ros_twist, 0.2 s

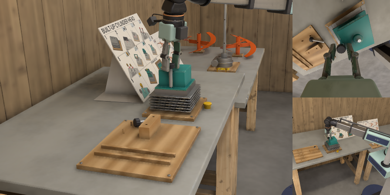R 564 501 153, 10 -6 -99, -43 -90 1, 33. Base. Camera 209 1633 446, 34 -88 -32, -94 -35 -4

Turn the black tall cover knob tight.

twist: {linear: {x: 0.001, y: -0.001, z: 0.002}, angular: {x: 0.11, y: 0.20, z: -0.01}}
gripper: {position: 0.000}
cmd_vel: {linear: {x: 0.000, y: 0.000}, angular: {z: 0.00}}
